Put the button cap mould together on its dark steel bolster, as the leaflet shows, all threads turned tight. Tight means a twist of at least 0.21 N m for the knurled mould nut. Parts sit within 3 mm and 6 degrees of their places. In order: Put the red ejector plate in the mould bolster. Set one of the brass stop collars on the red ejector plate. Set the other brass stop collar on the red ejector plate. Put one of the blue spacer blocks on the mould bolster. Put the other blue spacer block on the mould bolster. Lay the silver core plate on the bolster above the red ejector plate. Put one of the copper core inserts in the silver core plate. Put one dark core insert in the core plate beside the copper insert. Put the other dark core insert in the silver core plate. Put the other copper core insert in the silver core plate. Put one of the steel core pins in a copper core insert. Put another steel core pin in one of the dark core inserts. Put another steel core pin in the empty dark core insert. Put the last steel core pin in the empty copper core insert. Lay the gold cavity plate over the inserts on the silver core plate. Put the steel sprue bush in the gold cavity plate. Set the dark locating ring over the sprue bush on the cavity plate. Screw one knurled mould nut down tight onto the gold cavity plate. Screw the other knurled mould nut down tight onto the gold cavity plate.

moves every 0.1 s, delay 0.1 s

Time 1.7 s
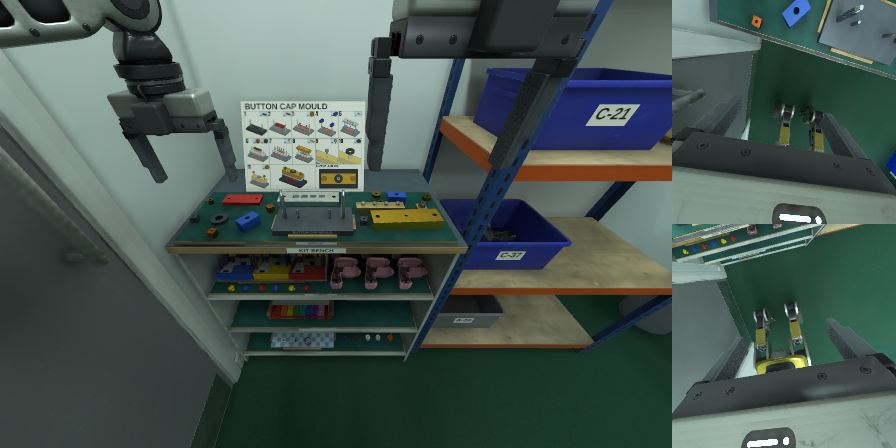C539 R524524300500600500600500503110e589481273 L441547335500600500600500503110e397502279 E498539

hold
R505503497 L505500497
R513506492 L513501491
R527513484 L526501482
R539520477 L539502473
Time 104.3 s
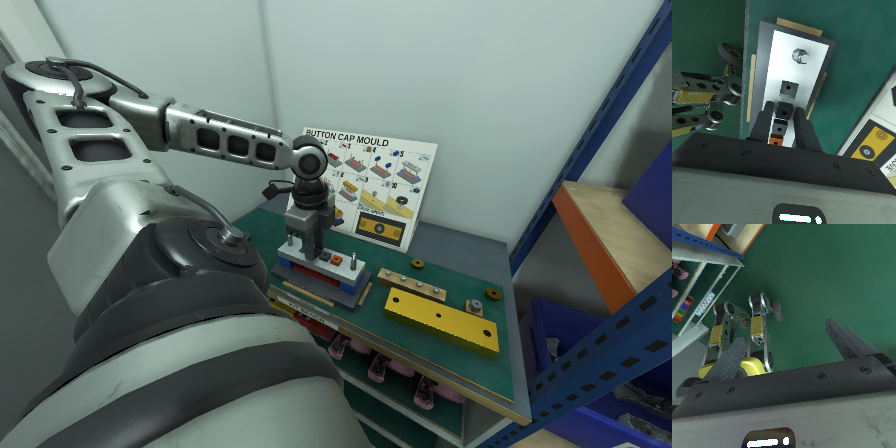C535 R573553185500600500553500415110e573531120 L488588343500600500547500588029e421512325 E558535

L500498500
L500488500
L497477501500502500500
L485469504500512501500
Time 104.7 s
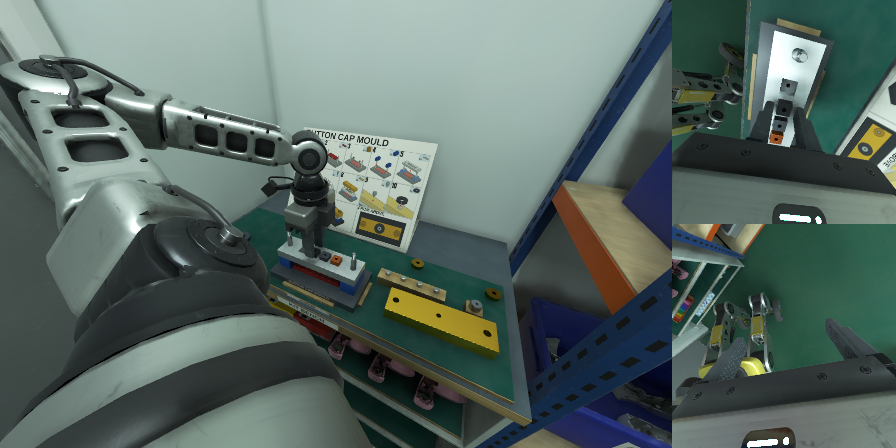C535 R573553185500600500553500415110e573531120 L488584343500600500548500588029e421511324 E558535

L471469509500523500500e482493472
L457480513500533500500e473510467
L449493514500540500505e472526469
L446501515499543501500e474528470
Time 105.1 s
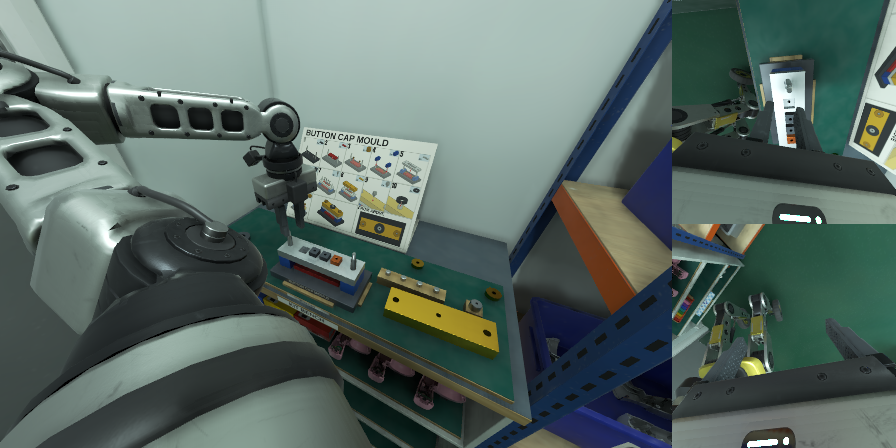C535 R573553185500600500553500415110e573531120 L474574347501600501577499564031e413510313 E558535

L445503516500544501500e481519471
L445509516500544501500e486511473
L443521516500545501500e490509477
L444532517500545501500e492512483
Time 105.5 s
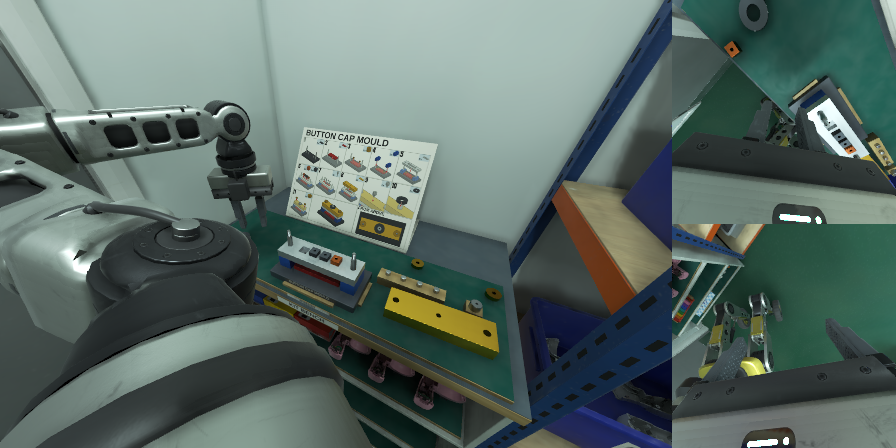C535 R573553185500600500553500415110e573531120 L450576354501600500600499505034e404519301 E558535

L446539516500543501500
L454538514501537501500
L465529510501528501500
L478517507501518501500
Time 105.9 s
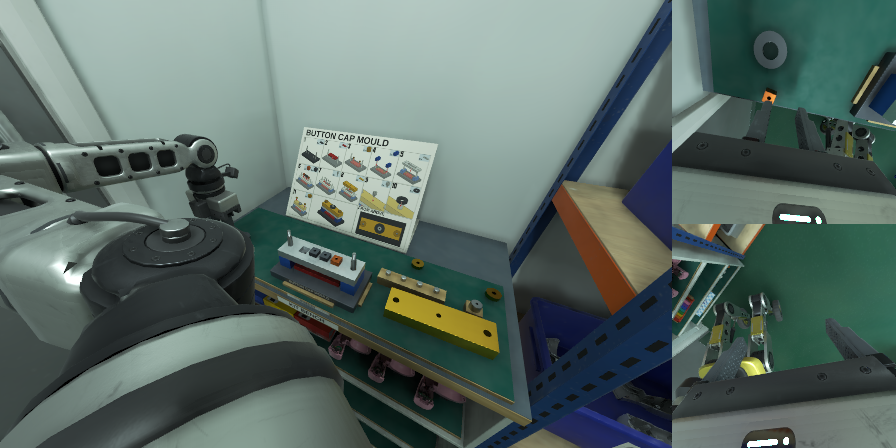C535 R573553185500600500553500415110e573531120 L429592360501600500586499450034e401525295 E558535

L490507503500509501500
L498502501
hold
hold
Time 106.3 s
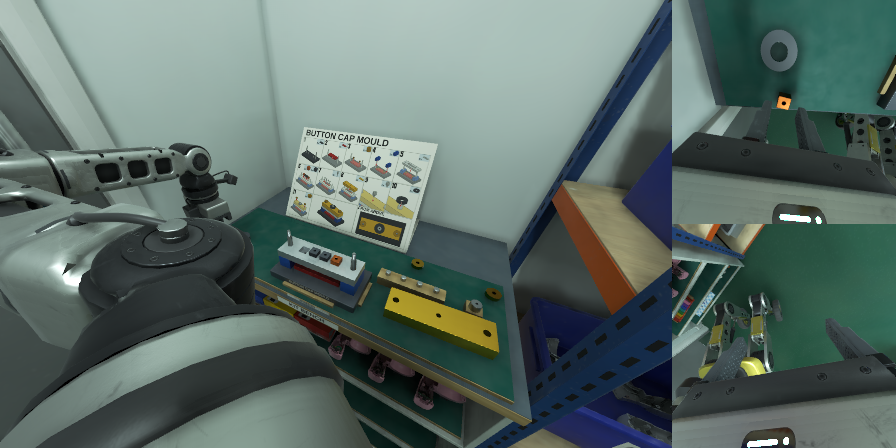C535 R573553185500600500553500415110e573531120 L425595362500600500580500439034e401526295 E558535

L500509500
L500516500501501500500
L500515500
L500510500
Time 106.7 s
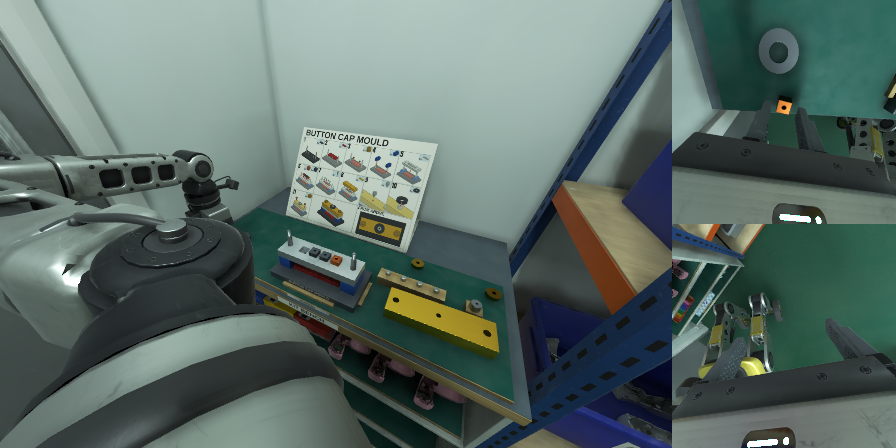C535 R573553185500600500553500415110e573531120 L425599361500600500579500439034e401527296 E558535

L500507501
L500506500
hold
hold
